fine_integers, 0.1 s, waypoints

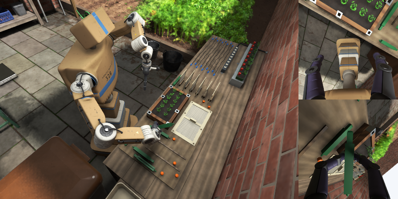R 464 -290 129, 17 65 -74, -38 73 56, 14, tips 0 -14 144, 0 16 145. L 347 -9 288, 0 0 -100, 0 -100 0, 126, tips 0 75 146, 0 -74 147. Base. Camera 403 -785 1073, -2 61 -79, 100 8 4
46377,-29016,12937,-4353,26427,9516,1386,0,-1408,14411,0,1638,14543,34672,-871,28848,-31400,9,34,12610,0,7456,14602,0,-7405,14655,0,0,0

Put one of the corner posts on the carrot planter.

48416,-27347,14002,-6309,23590,9803,0,0,2056,12220,0,-3358,10645,34682,-869,28832,-31407,8,17,12610,0,7456,14602,0,-7405,14655,-22,-66,8
